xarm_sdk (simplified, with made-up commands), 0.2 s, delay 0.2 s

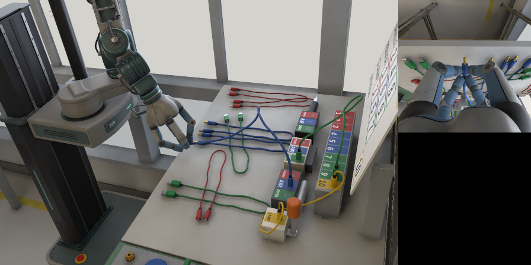R 477 -87 919, 43 1 -90, 63 71 31, 11, tips 0 -17 156, 18 0 157, 0 13 155, -13 0 155. Base. Camera 953 -899 1634, -37 72 -59, 92 38 -12
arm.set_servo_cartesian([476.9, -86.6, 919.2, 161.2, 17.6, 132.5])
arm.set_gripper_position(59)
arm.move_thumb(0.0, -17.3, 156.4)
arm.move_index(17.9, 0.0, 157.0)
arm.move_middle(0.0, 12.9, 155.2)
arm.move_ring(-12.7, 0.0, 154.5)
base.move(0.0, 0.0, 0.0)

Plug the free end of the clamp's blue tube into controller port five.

arm.set_servo_cartesian([482.0, -86.8, 908.5, 173.7, 6.3, 134.7])
arm.set_gripper_position(0)
arm.move_thumb(0.0, 8.6, 140.5)
arm.move_index(-21.0, 0.0, 128.0)
arm.move_middle(0.0, -20.9, 129.2)
arm.move_ring(20.1, 0.0, 129.6)
base.move(-0.1, 0.0, 0.0)
